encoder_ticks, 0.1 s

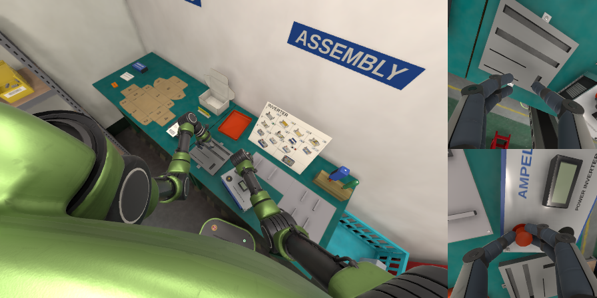R joints -40 15 65 -32 -67 -107, 476 57 85, -11 5 -99, -91 40 12, 16, tips 0 -18 144, 12 12 145, -12 18 146. L joints 20 12 78 39 -101 77, 517 307 149, 0 -1 -100, 5 -100 1, 30, tips 0 24 146, 12 -23 146, -12 -23 146. Torso joints 810. Base. Camera 95 24 1015, 45 18 -87, 36 -93 0
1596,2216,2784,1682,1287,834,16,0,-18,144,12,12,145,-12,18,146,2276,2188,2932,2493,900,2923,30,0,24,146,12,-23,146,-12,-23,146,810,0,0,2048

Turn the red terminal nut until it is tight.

1588,2278,2690,1672,1082,1216,1,0,1,135,12,0,140,-12,-2,138,2276,2189,2929,2493,901,2923,30,0,25,145,12,-23,147,-12,-23,147,810,0,0,2048
